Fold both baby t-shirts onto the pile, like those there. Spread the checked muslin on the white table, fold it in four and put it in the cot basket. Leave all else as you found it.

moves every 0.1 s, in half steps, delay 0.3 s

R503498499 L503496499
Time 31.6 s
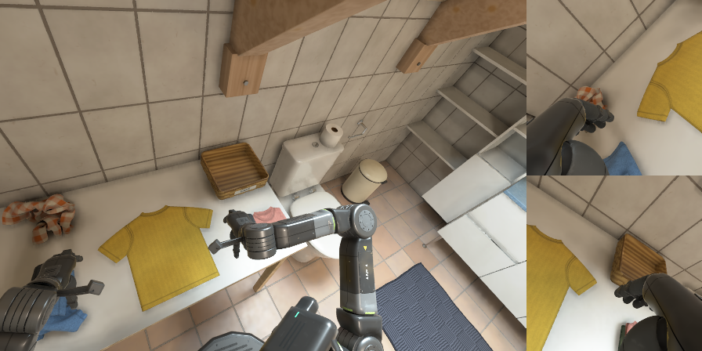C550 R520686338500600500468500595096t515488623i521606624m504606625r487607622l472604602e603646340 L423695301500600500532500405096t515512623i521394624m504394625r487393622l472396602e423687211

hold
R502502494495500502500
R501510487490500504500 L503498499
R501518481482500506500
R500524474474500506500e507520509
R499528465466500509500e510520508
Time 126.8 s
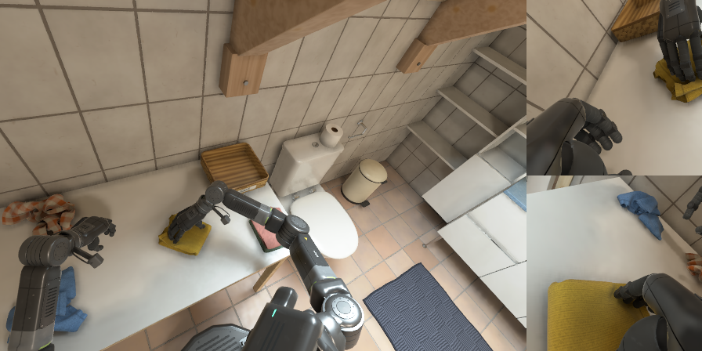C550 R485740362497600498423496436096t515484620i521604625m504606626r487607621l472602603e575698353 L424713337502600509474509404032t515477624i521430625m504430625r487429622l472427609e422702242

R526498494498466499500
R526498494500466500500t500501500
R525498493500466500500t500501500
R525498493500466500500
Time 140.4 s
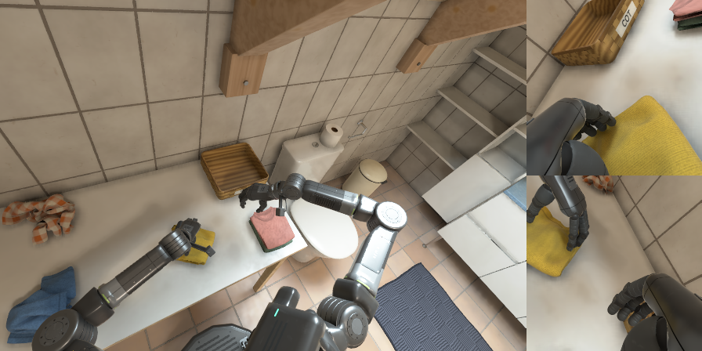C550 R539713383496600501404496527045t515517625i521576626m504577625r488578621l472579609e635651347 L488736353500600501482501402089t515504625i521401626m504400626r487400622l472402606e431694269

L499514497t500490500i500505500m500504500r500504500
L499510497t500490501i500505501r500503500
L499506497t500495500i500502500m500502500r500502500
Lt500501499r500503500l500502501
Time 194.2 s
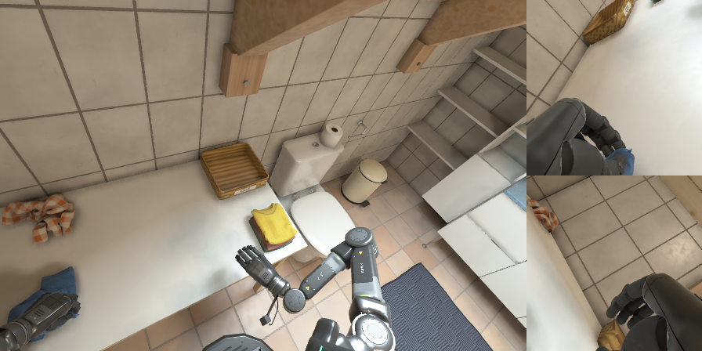C550 R536725335462564567429434523034t515522625i521571625m504572625r488571621l472574609e634688343 L416725287506599513461515409000t515459622i521444625m504444625r488448622l472446610e442711203

Ri500501500r500501500 L509436515504496500500m500503499
R502498501497498501500 L510434517503496499500r500501500
R502498501496494500500t500499500i500502500m500501500r500502500l500501500 L512434518503496497500
R502496501493492501500r500501500 L513432521508496497500i499507498
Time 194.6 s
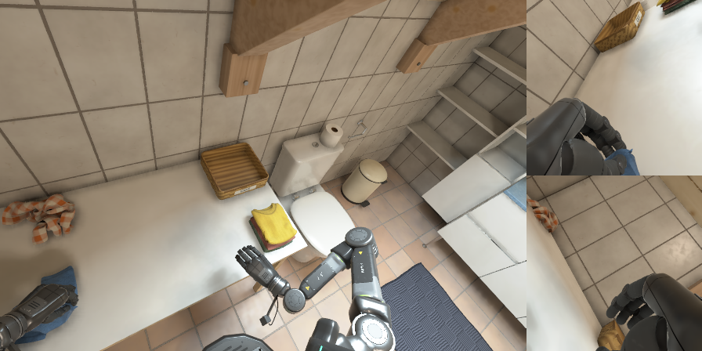C550 R536725335462564567429434523034t515522625i521571625m504571625r488571621l472574609e634688343 L418713290507598517463518409000t515459623i521444625m504444625r488449622l472447610e439707206

R501494503491490501500t500498500m500502500r500501500l500502500 L513430521510496498500e494486530
R501492503491490501500r500501500 L515426521512494496500l501501500
R498490504491490501500t500498500i500501500m500502500r500502500l500502500 L519426523512494496500t501492497
R497490503490488502500 L521426526512494496500r500501500
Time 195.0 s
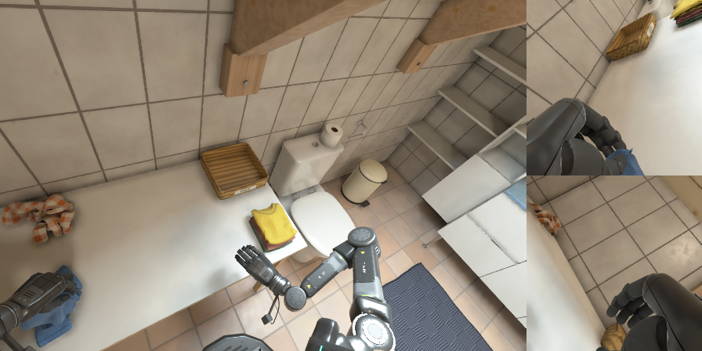C550 R536725335460566564428434523036t515521625i521573625m504572625r488573621l472575609e636686342 L420699294508598520466521408000t515459623i521444625m504445625r488449622l472447610e437703211

R497486503490488502500i500502500m500502500l500502500 L523424529514494497500
R497486503490490502500t500499500m500501500r500501500 L524424530515494495500
R494484504490490502500t500498500i500502500m500501500r500502500 L526426531515494495500
R491482505491490501500m500501500 L528426531515494495500
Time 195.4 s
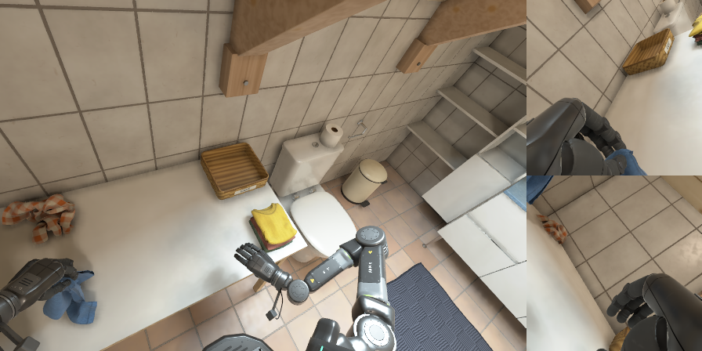C550 R535724336455570556427435521039t515519625i521574625m504574625r488575621l472577609e641681342 L423684299509595528470530409000t515459623i521445626m504445625r488450622l473448610e435699218

R491480505491488501500t500498500i500502500m500502500l500501500 L528428531514492497500
R492480503490488502500r500501500 L529432529514494497500
R491480505490490502500t500498500r500501500l501502500 L530436528512494496500
R490478504491490501500r500501500 L528440527513494495500
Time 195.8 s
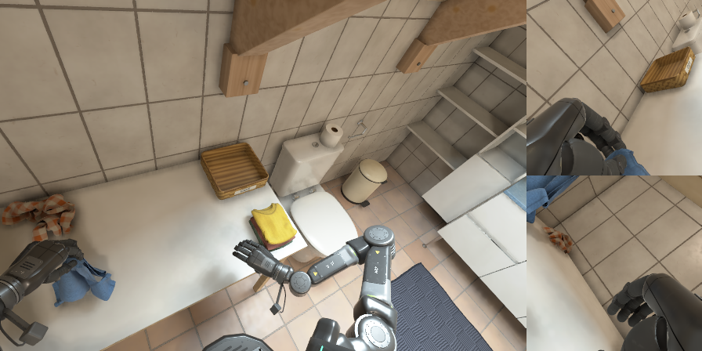C550 R533721336451573548426436520043t515518625i521576625m504576625r488577621l472578609e644677341 L428669306510592538475540412000t515459623i521444626m504445625r488450622l473448610e434695225

R488476504491490501500i499501500m500501500r500502500l500502500 L527442524514494497500
R490476504491490501500 L527448522514494497500
R489476506493490501500t500499500i500502500m500502500l500501500 L529448523513494499500
R487476505493490501500r500501500 L527452522512494498500
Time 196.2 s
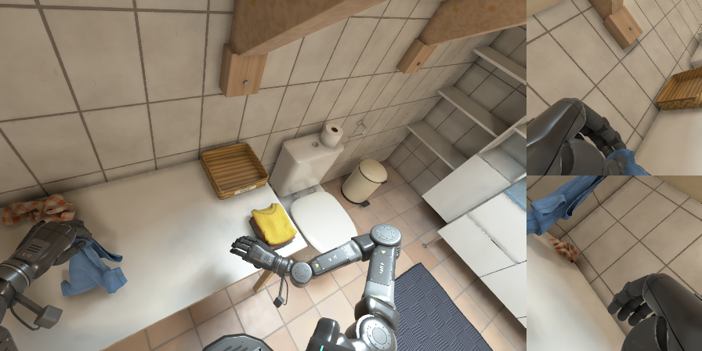C550 R531717337447575538425437519046t515516625i522577625m504577625r488578621l473580609e647673340 L433656313511588547481548415000t515459623i521444626m504445625r488450622l473448610e434690232

R488476504490490502500t500498500i500502500r500501500l500501500e497474503 L528454521512494498500
R488476504490492502500m500501500l500501500e497478503 L526458520512494498500
R488474504493492501500m500501500r500502500l500502500 L526460520513496499500
R488476504494492500500i500501500r500501500 L525462517512496498500
